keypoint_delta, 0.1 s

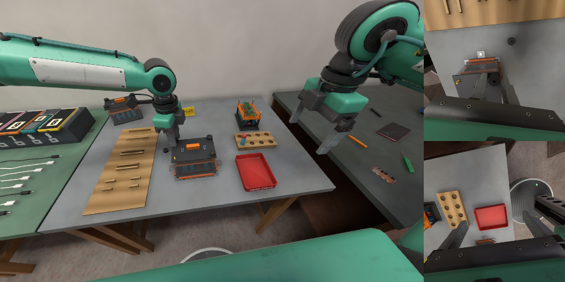R 247 242 275, 0 100 0, 14 -1 -99, 110. L -128 340 351, 0 100 0, 13 0 99, 29. Base. Head -8 45. Camera 457, 0 71 71, 100 0 0

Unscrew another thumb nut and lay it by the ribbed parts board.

R500500500 L501501499502499508497500496 B500500500 E501500
